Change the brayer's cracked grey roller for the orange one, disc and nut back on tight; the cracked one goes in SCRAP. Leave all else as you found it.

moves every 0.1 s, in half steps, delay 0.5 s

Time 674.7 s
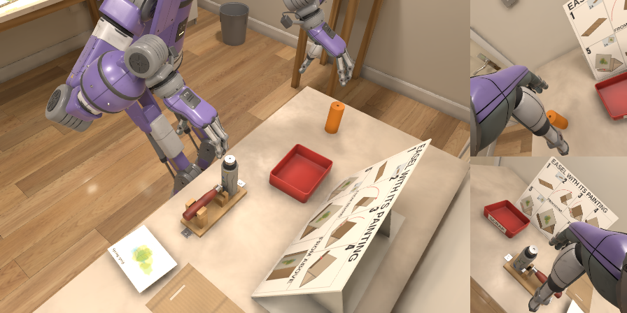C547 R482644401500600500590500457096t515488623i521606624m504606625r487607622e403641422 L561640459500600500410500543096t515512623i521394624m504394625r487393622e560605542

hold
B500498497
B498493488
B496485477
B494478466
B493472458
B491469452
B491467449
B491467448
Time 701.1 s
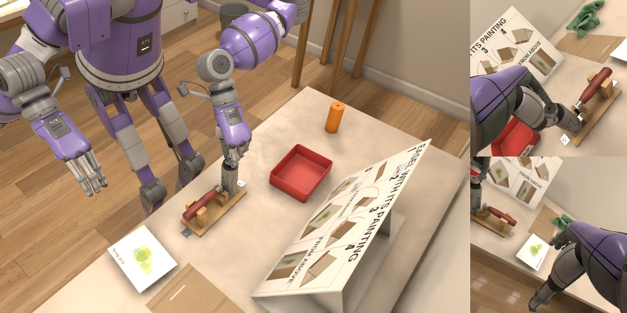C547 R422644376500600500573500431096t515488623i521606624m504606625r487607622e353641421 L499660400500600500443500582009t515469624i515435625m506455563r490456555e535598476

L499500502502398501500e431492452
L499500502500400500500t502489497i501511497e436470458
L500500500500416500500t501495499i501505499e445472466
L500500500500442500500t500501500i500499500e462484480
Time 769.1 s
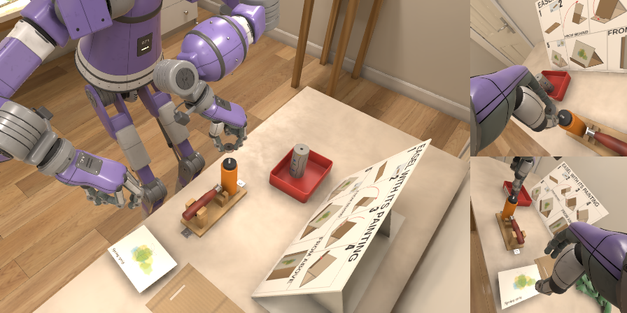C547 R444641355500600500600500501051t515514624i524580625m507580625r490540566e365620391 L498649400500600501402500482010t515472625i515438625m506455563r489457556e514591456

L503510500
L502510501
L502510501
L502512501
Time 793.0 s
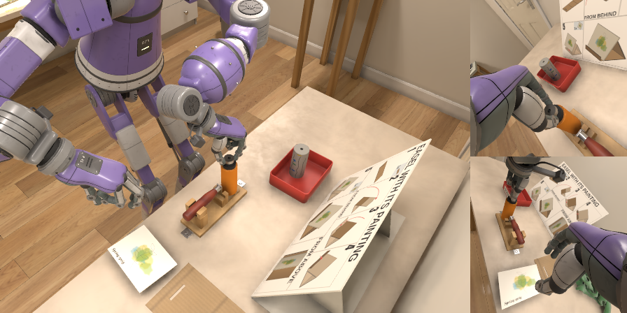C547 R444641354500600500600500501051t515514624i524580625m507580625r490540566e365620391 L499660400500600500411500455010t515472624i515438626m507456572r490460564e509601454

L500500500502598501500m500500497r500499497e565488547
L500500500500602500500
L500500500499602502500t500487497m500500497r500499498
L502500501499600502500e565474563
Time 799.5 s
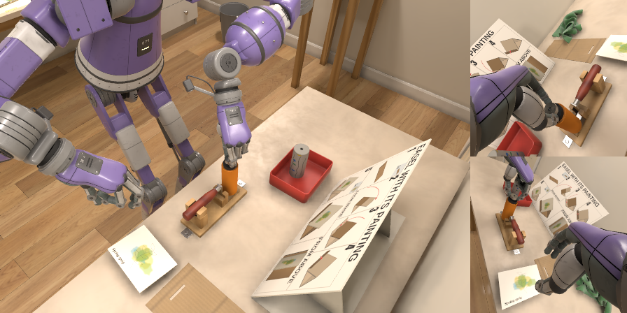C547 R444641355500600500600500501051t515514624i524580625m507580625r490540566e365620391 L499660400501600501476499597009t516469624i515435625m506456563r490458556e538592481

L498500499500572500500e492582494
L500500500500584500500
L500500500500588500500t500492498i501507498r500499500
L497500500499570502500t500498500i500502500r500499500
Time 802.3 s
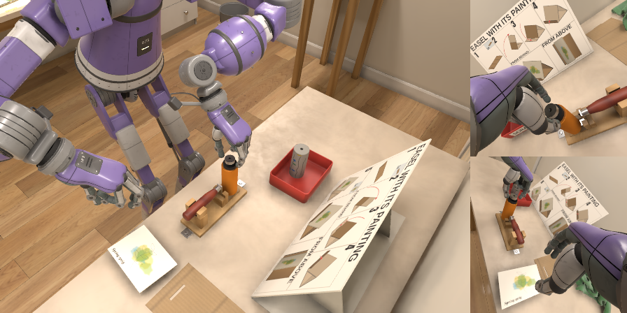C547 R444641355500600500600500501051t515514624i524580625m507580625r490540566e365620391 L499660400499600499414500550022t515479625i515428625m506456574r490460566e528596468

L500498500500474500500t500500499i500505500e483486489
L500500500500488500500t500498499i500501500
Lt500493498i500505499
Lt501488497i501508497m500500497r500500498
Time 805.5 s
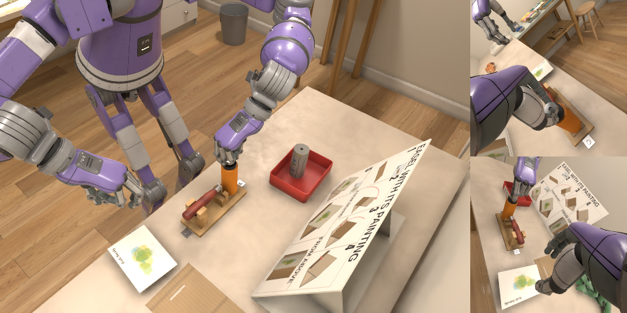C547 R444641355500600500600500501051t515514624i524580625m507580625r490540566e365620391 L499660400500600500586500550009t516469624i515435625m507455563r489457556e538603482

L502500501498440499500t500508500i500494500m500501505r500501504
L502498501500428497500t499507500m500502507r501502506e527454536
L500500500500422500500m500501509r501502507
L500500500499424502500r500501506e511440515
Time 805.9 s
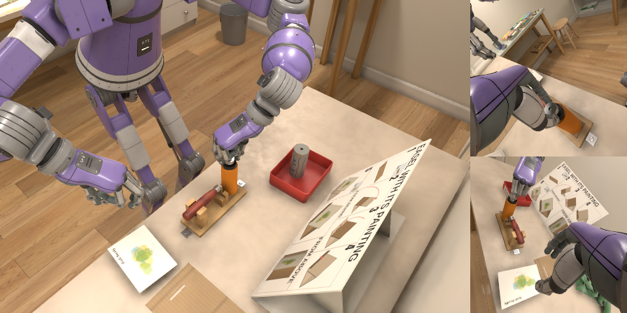C547 R444641354500600500600500501051t515514624i524580625m507580625r490540566e365620391 L499660400499600500593500537012t516471625i516433626m507455563r489458556e534605477

L499502502500430503500m499499504r500500504e503440503
L499498502502432501500r500500503
L497500500500426500500
L500498497498418499500i499500500m500500501
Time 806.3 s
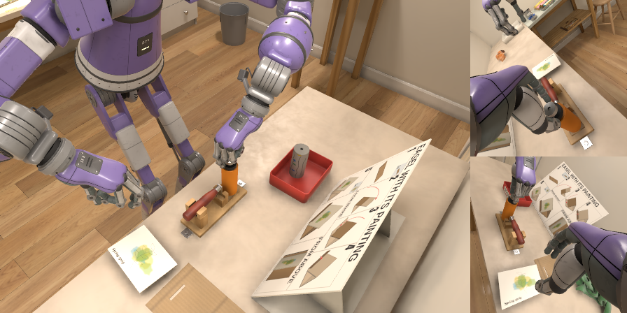C547 R444641355500600500600500501051t515514624i524580625m507580625r490540566e365620391 L499660400501600500567499574022t516479625i516427626m507457568r490459560e539600484

L500498497499410502500
L500498497500402500500e472520453
L501500498500394500500
L501500498500392497500e447518429
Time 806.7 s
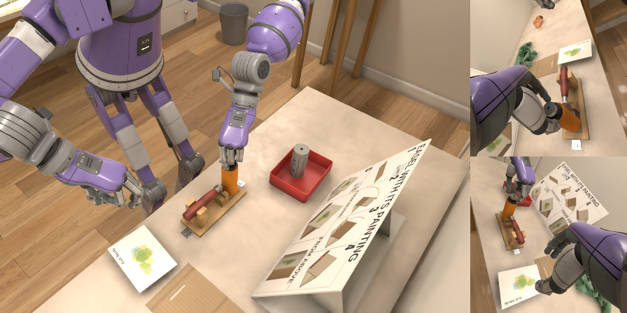C547 R444641354500600500600500501051t515514624i524580625m507580625r490540566e365620391 L499660401500600501515499599023t515480625i516427626m506456573r490460566e540589485

L501500498501390498500
L498500499501392498500e432524432
L500500500501392498500t500494500i500506500
L500500500501390498500
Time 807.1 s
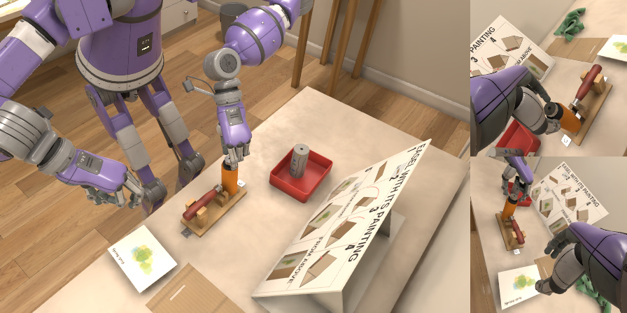C547 R444641355500600500600500501051t515514624i524580625m507580625r490540566e365620391 L499660400499600501456499590023t515480625i515426626m506456574r490460566e537592480

L499502502503398500500t500494500i500507500
L496502502502418501500t500495500i500507500e446518465
L499500502500440500500t500495500i500507500e461496475
L500500500501464498500t500495500i501507500
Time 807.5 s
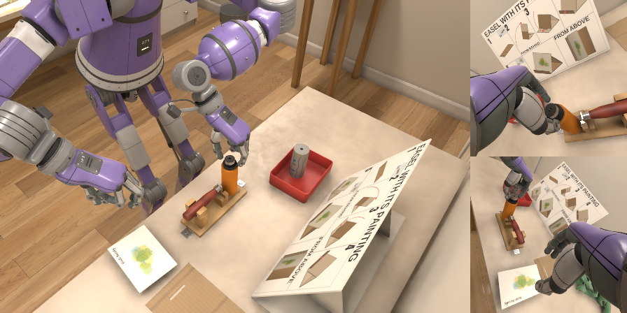C547 R444641354500600500600500501051t515514624i524580625m507580625r490540566e365620391 L499660400500600499405500533023t515480625i515427626m506456574r490460566e526597466

L500500500500482500500t500498499i500504499e487492491
L499502502500494500500t501492497i501508497m500500499r500500499
Lt502488496i502513495m500500497r500500497
L500500500500500500500t502486496i502513496
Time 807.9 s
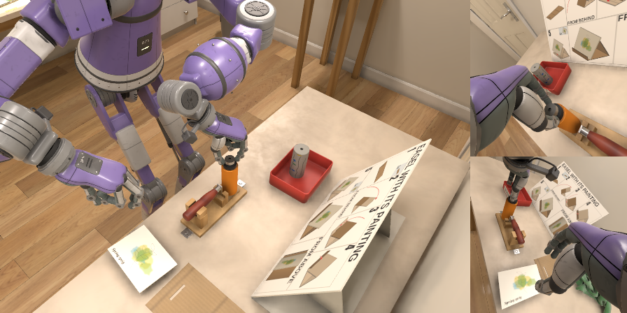C547 R444641354500600500600500501051t515514624i524580625m507580625r490540566e365620391 L499660400499600500406499467012t515472625i515435626m506456574r490460566e513603456

Lm500500497r500500497
L500500500500506500500m500500497r500500497
L500500500500520500500m500500497
L500498500500542500500m500500497r500500497
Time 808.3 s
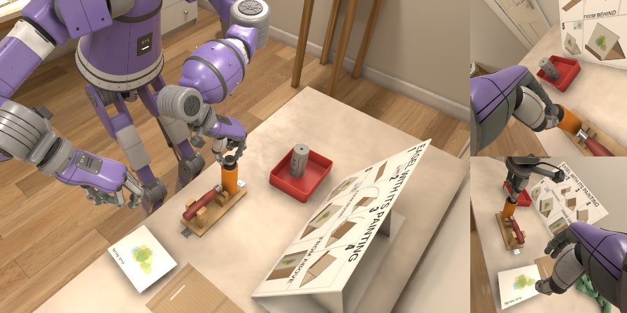C547 R444641354500600500600500501051t515514624i524580625m507580625r490540566e365620391 L499660400500600500411500455010t515472624i515437626m506456574r490460565e509602454

L500500500500574500500
L500500500502600501500m500500497r500499497e566498546
L500500500500608500500
L500500500499608502500
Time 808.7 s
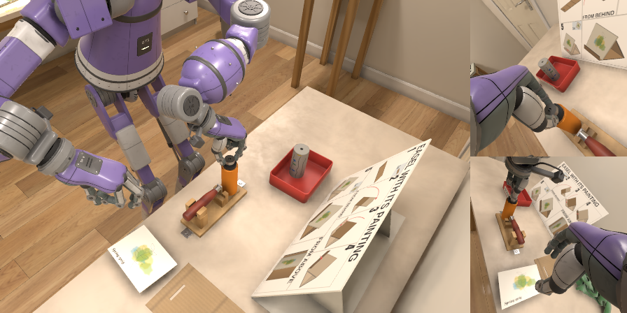C547 R444641354500600500600500501051t515514624i524580625m507580625r490540566e365620391 L499660400500600500409500458010t515471624i515437626m506456570r490460561e509602454

L500500500499608502500i502513496m500500497r500499498
L499500502502610501500
L499500502500610500500
L500500500500608500500t500487497m500499499r500498499
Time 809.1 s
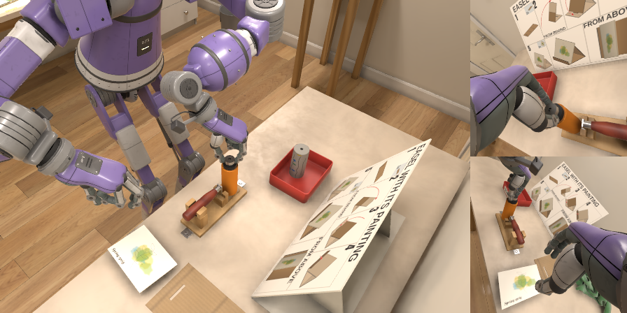C547 R444641354500600500600500501051t515514624i524580625m507580625r490540566e365620391 L499660400500600501401500515010t516471624i515437626m506456567r490459558e518600460

L500500500502606501500e537478558
L502500501502598501500
L503500500500586503500
L504500498500574503500
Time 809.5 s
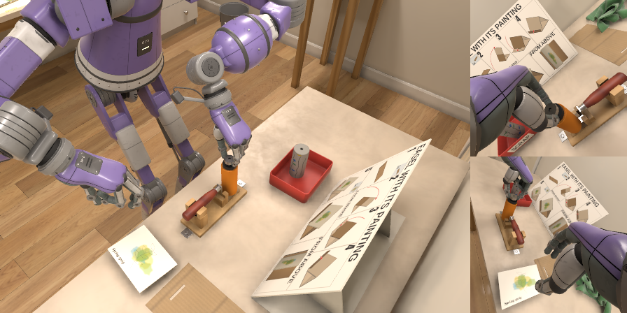C547 R444641354500600500600500501051t515514624i524580625m507580625r490540566e365620391 L499660400500600501441500581010t516471624i515437626m506456564r490458556e533597474

L504500498500570503500
L503500497502570501500
L500500497500570500500e491558489
L498500499499572502500t500490497i502510497e483574483
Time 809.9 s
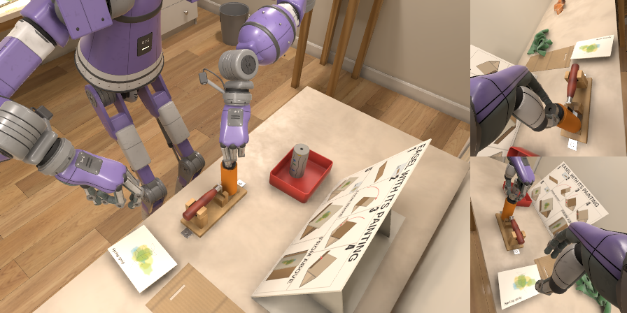C547 R444641354500600500600500501051t515514624i524580625m507580625r490540566e365620391 L499660400501600500512499599010t516471624i515437626m506455563r490456555e540593485

L499500502499560502500t500497499i501503499
L499500502500544500500t500501500i500499500
Lt500501500
L500500500500496500500t500502500i500499500
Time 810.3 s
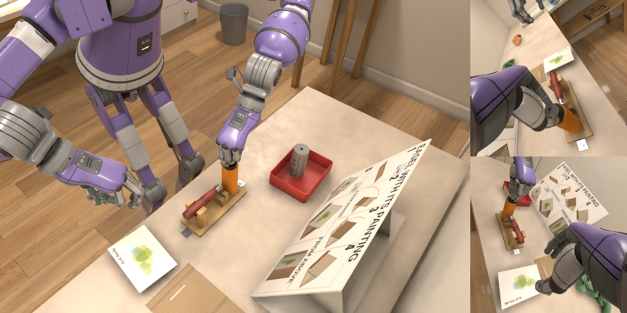C547 R444641354500600500600500501051t515514624i524580625m507580625r490540566e365620391 L499660400500600501559499581010t516471624i515437626m506455563r490456555e541594486

L503500500500470500500t500502500i500498500
L502500501501450498500t500506500i500494500m500500502r500501502
L500500500501434498500t499507500i500492500m500499504r500502506
L499500502500422500500t499505500m500500506r500503506e516484527
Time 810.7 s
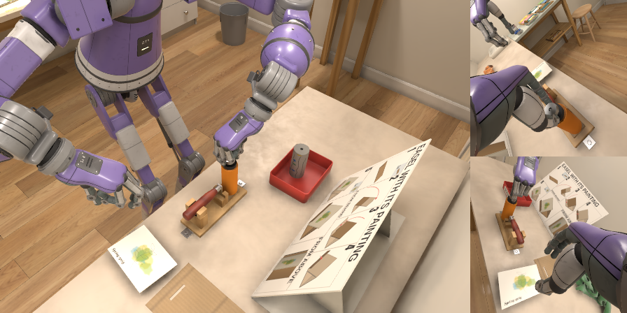C547 R444641354500600500600500501051t515514624i524580625m507580625r490540566e365620391 L499660400500600500585500553012t517472624i515435626m506455563r490456555e537605482

L499500502500416500500t499502500i500497500m500500506r500502507e507524522
L497502500499410502500m500501505r500501505e495566515
L501500498497404500500m500501504e482574500
L503498497498398499500m500500502r500500502
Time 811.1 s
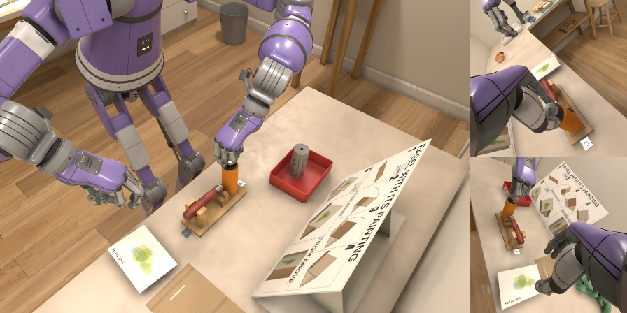C547 R444641354500600500600500501051t515514624i524580625m507580625r490540566e365620391 L499660400501600501564499577020t516477624i515430626m506455565r490458557e540602486

L503498497500398500500m500500502
L500500497500412500500
L500500500500434497500
L500500500501460498500m500501501
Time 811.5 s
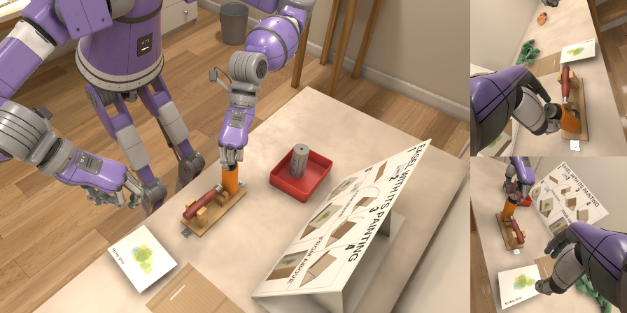C547 R444641355500600500600500501051t515514624i524580625m507580625r490540566e365620391 L499661400500600501514499599024t515480624i515427626m506455571r490460564e541607489

L500500500499478502500
L503500503492490512500
L503502505483498523500e520516541
L506504505479500527500
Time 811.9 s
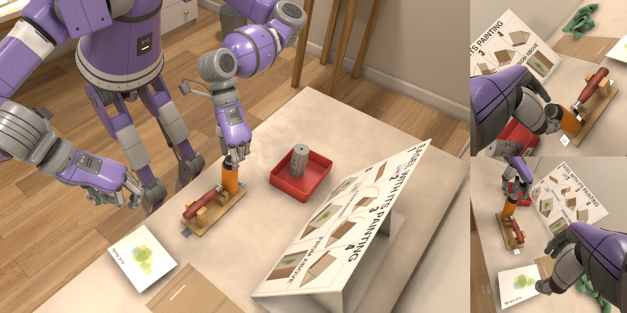C547 R444641354500600500600500501051t515514624i524580625m507580625r490540566e365620391 L499660400500600500446500584023t515480624i515427626m506456573r490460566e533617481

L506502505477500527500
L505502504477500527500
L505502504478502529500
L505502504478500529500
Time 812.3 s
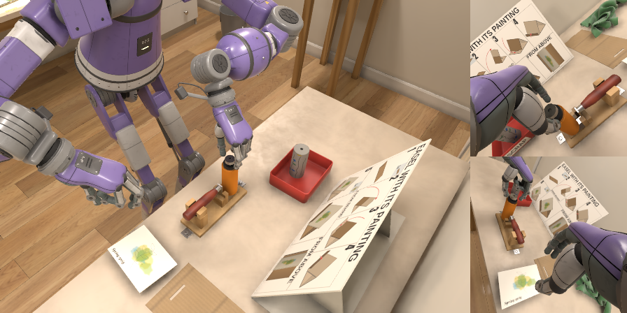C547 R444641354500600500600500501051t515514624i524580625m507580625r490540566e365620391 L499660400494600495437500578023t515480624i515427626m506456574r490460566e532619481

L505502504478500529500
L505504504477500527500e504522554
L505504504477500527500
L505504504478500529500
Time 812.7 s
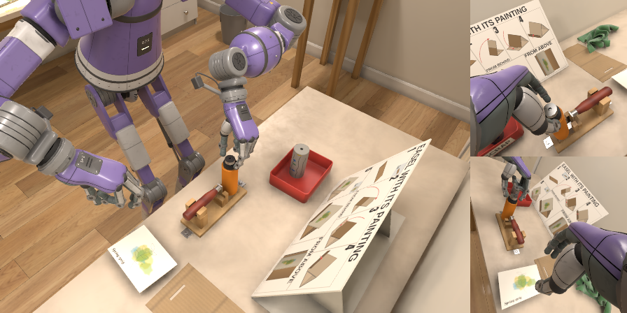C547 R444641354500600500600500501051t515514624i524580625m507580625r490540566e365620391 L499660400471593478438500578023t515480624i515427626m506457574r490460566e537625495

L503504503481500526500
L503502500487500515500
L502502501
hold
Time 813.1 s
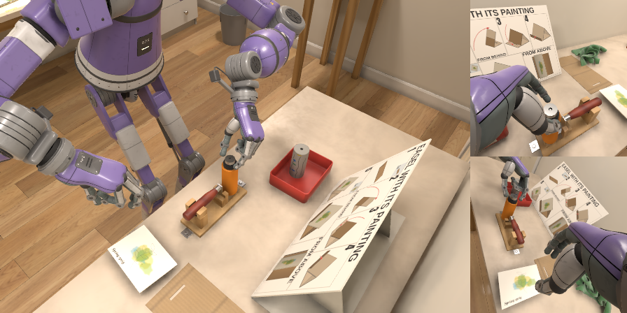C547 R444641354500600500600500501051t515514624i524580625m507580625r490540566e365620391 L499660401456583465438500578023t515480624i515427626m506457574r490460566e538629504

L500500500
L498500499500498500500t500496500i500505500
L500500500501490498500t500495500i500507500
L500500500501484498500t500495500
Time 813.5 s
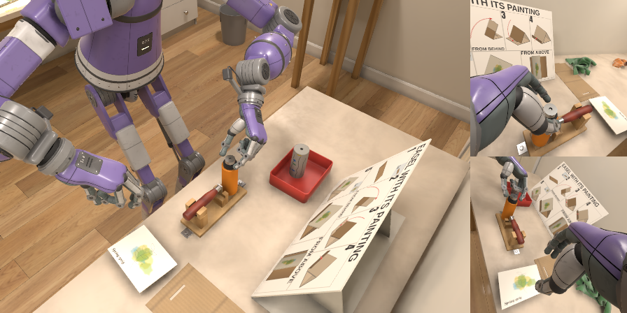C547 R444641355500600500600500501051t515514624i524580625m507580625r490540566e365620391 L500660401444570456438500578023t515480624i515427626m506457574r490460566e537633512

Lt500495500i500507500
Lt499496500i500507500
Lt499496500i500507500
Lt500499500i500504499
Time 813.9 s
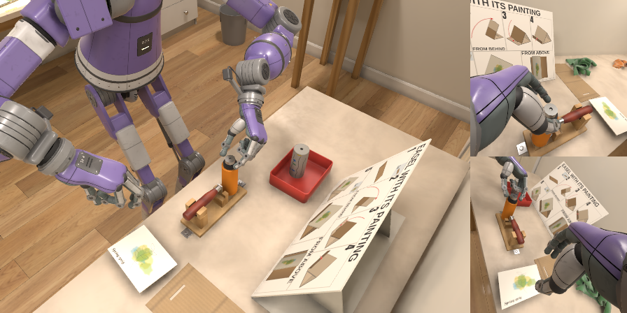C547 R444641354500600500600500501051t515514624i524580625m507580625r490540566e365620391 L500660401446571455436500577018t515477624i515430626m506457574r490460566e536635512

Lt502483495i503517494m500500499r500500499
Lt504469488i506530486m500500497r500500497
Lt505461482i508536480
Lm500500497r500500497
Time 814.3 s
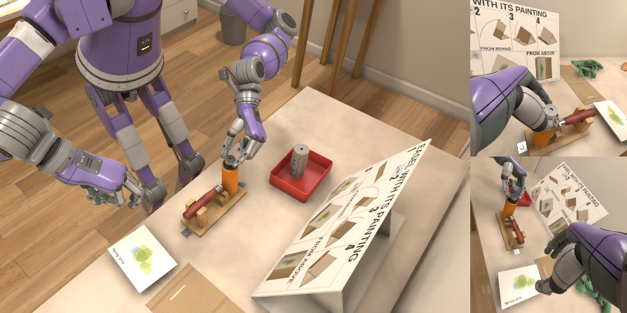C547 R444641354500600500600500501051t515514624i524580625m507580625r490540566e365620391 L500660401448571452432500573012t515473625i515436626m506457574r490460566e535636512

Lt505462482i508537479m500500497r500500497
L500500500499508502500m500500497
L501500498500516500500m500500497r500500497
L503500497500518500500
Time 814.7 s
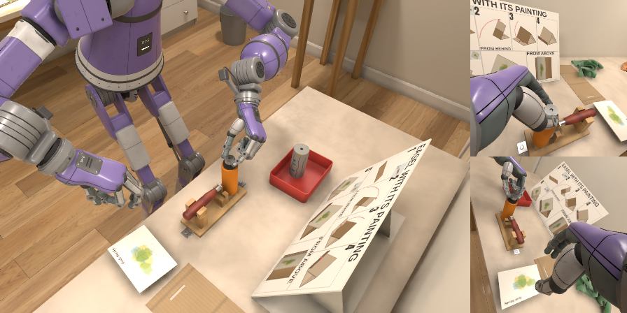C547 R444641354500600500600500501051t515514624i524580625m507580625r490540566e365620391 L500661400448571452432500573009t515471624i515439626m507456572r490460564e535636512

L501500498500518500500t504462482m500500497r500499497
L501500498500520500500
L501500498500520500500
L501500498500520500500i508537480m500500497r500499498
L501500498500520500500e518466489
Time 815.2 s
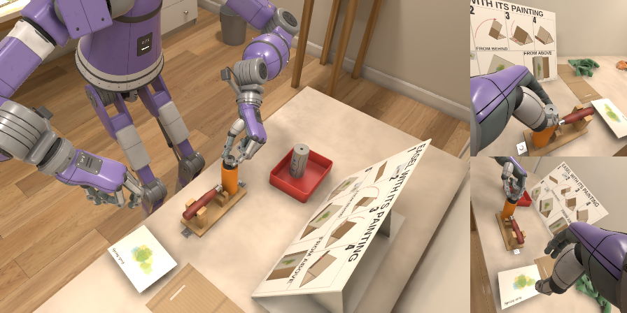C547 R444641355500600500600500501051t515514624i524580625m507580625r490540566e365620391 L500661400446571455436500577008t516471624i515439626m507456568r490460560e536635512

L501500498500520500500
L501500498500520500500
L501500498502520501500
L501500498502518501500
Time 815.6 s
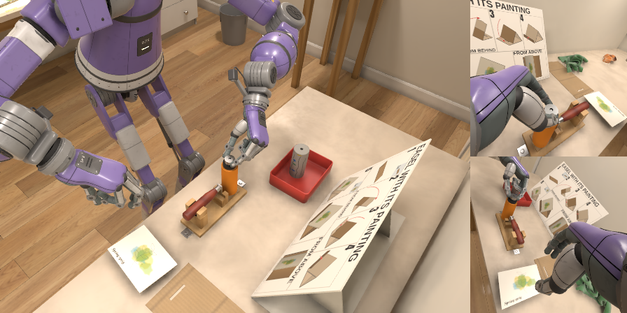C547 R444641354500600500600500501051t515514624i524580625m507580625r490540566e365620391 L500661400439571464449500586008t516471624i515439626m507456565r490459557e540628511

L501498498500520500500
L501498498500520500500
L501500498500520500500
L500500497500520500500
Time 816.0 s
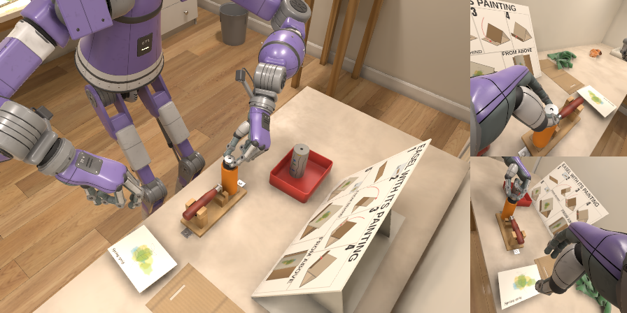C547 R444641354500600500600500501051t515514624i524580625m507580625r490540566e365620391 L500661400435571473462500592008t517471624i515439626m507456563r490458556e542622508

L498500499501520498500
L498498499500520500500
L498498499500522500500
L498498499502522501500
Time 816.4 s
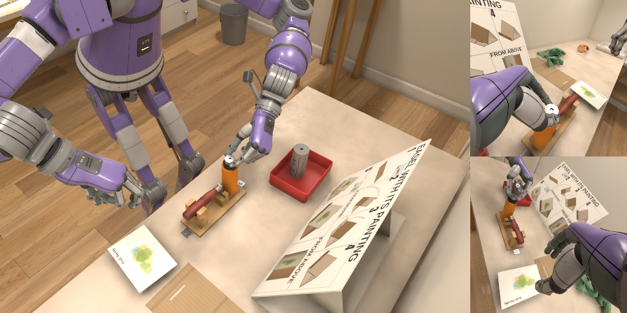C547 R444641354500600500600500501051t515514624i524580625m507580625r490540566e365620391 L500661400432571481473500596009t517471624i515439626m507456563r490458556e542621506

L500498500502522501500t500461482m500499500r500499500
L500498500500520500500
L498498499500520500500
L500498500501518498500
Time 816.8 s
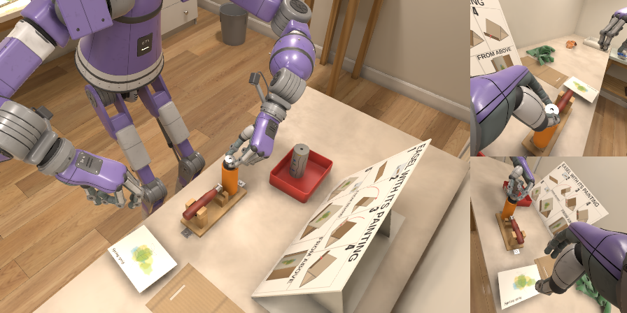C547 R444641354500600500600500501051t515514624i524580625m507580625r490540566e365620391 L500661400430571491488500599009t518471624i515439625m507456563r490458556e540623501

L500498500503512500500
hold
hold
L500498503500502500500t499463483i507536481
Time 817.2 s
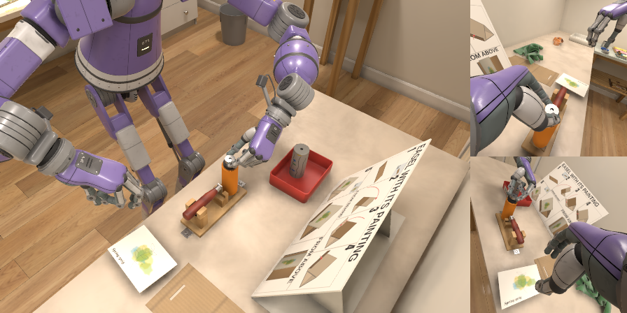C547 R444641354500600500600500501051t515514624i524580625m507580625r490540566e365620391 L500661400429571501501500600009t518471625i515439625m507455563r490457556e539624498

L500500503500496500500t498481494i503519493
L500500503500492500500t500501500i500501500e508492512
L499498504502490501500i500499500
L500498503502492501500t500501500i500498500
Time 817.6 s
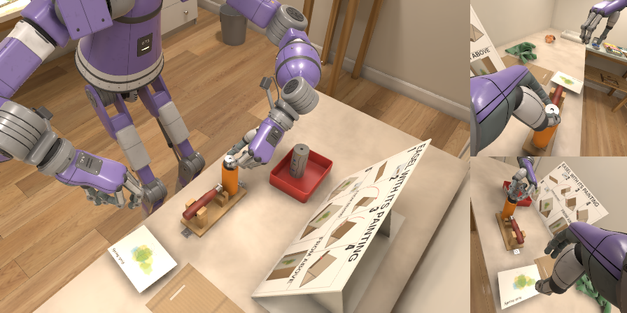C547 R444641354500600500600500501051t515514624i524580625m507580625r490540566e365620391 L500661399430571506509500600009t519471625i515439625m507455563r490457556e537624494

L502500501500492500500t500501500i500498500
Lt500502500i500497500
L500502500501496498500t499507499i500491499m500500503r500502504
L500500500t498510499i500488499m500500505r500503506
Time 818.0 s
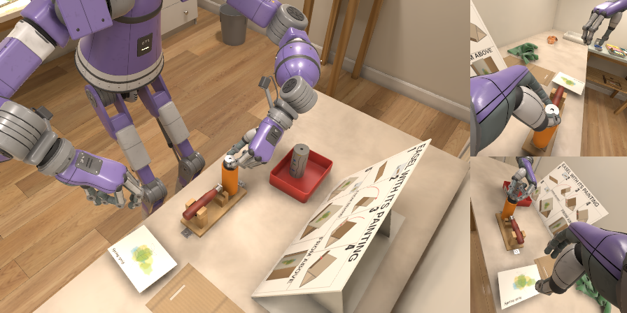C547 R444641354500600500600500501051t515514624i524580625m507580625r490540566e365620391 L500661400429571503505501600012t519473625i515438626m507455563r490457556e539623497

L504488501500498500500t497507500m499500506r500503507
L509474502i500495500m499500506r500501506
L516456509m500501505r500500504
L521442518m500501505
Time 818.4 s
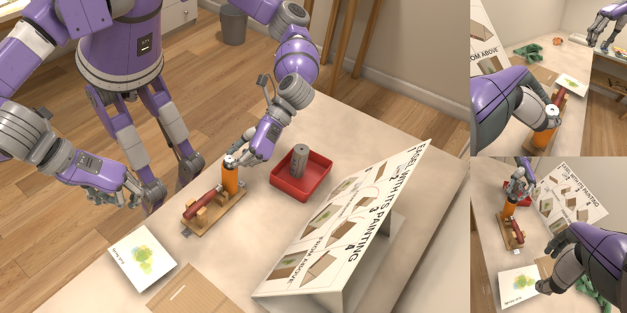C547 R444641354500600500600500501051t515514624i524580625m507580625r490540566e365620391 L500660400429571500500500600014t519475625i515435626m507455563r490457556e539623498

L526436535r500500501
L528434550r500500501
L525442550
L522450542e516470540
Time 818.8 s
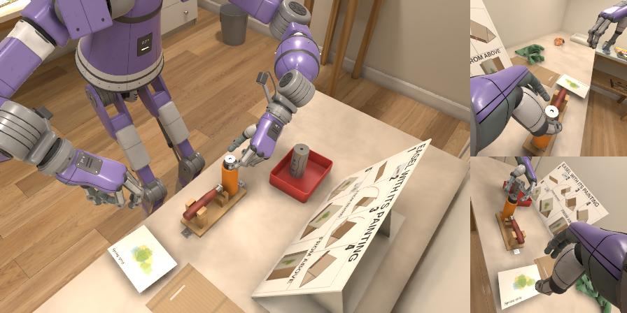C547 R444641354500600500600500501051t515514624i524580625m507580625r490540566e365620391 L501657400429571499499500600029t516483625i515424625m506455570r490460564e541620499

L515464531
L510478522
hold
L502496504
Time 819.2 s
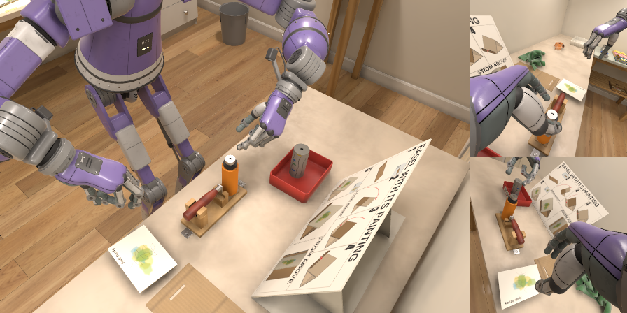C547 R444641354500600500600500501051t515514624i524580625m507580625r490540566e365620391 L506645407430571499498500600028t515483625i515423625m506456574r490460565e544616506

L500500500
hold
hold
hold
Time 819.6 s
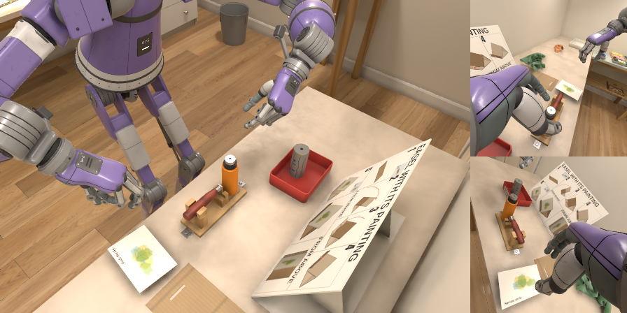C547 R444641354500600500600500501051t515514624i524580625m507580625r490540566e365620391 L510637414430571499498500600028t515483625i515423625m506456574r490460566e547611513

hold
hold
hold
hold
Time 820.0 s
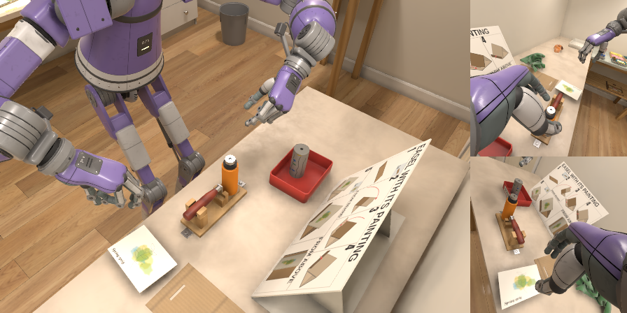C547 R444641354500600500600500501051t515514624i524580625m507580625r490540566e365620391 L510636414429571499498500600028t515483625i515423625m506456574r490460566e547611513

hold
hold
hold
hold
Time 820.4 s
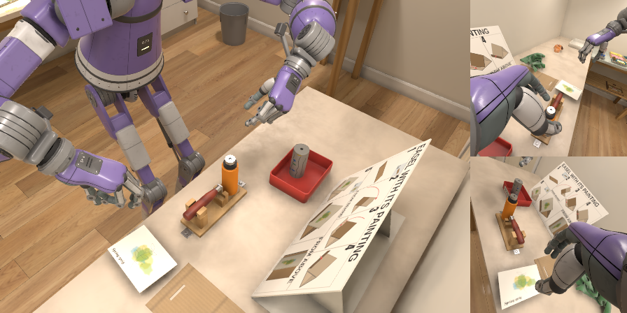C547 R444641354500600500600500501051t515514624i524580625m507580625r490540566e365620391 L510637414429571499498500600028t515483625i515423625m506456574r490460566e547611513

done
